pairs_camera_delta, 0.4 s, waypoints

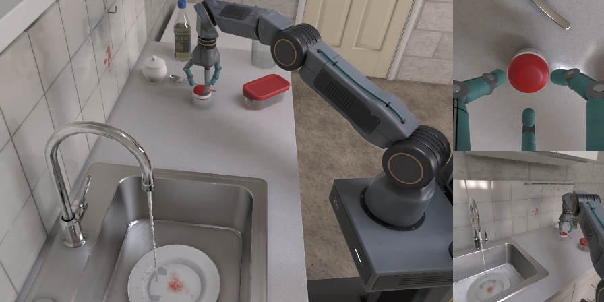R -78 -223 1376, -10 73 68, 95 28 -15, 64, tips 0 -40 147, 35 20 146, -34 20 146. Camera 820, 6 -75 -66

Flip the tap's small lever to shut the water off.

position x=-7 y=+22 z=-107 rotation rx=+1.2 ry=-6.2 rz=-1.3 grip=-13 thumb thumb_x=+0 thumb_y=+8 thumb_z=+0 index index_x=-6 index_y=-3 index_z=+0 middle middle_x=+6 middle_y=-3 middle_z=+0
